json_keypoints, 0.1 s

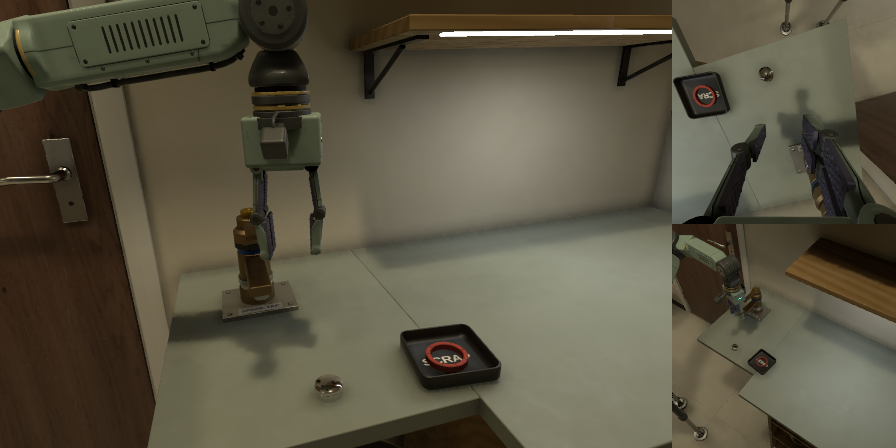R 559 -185 168, 1 1 -100, 4 100 1, 46. Camera 86 -233 339, 95 -1 -31, -3 -100 -4
{"arm": {"points": [557.2, -186.4, 288.5, 557.6, -218.2, 168.2, 560.1, -152.6, 168.8]}}

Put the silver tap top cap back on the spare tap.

{"arm": {"points": [512.7, -209.5, 245.4, 515.6, -241.9, 125.3, 511.3, -176.4, 125.5]}}
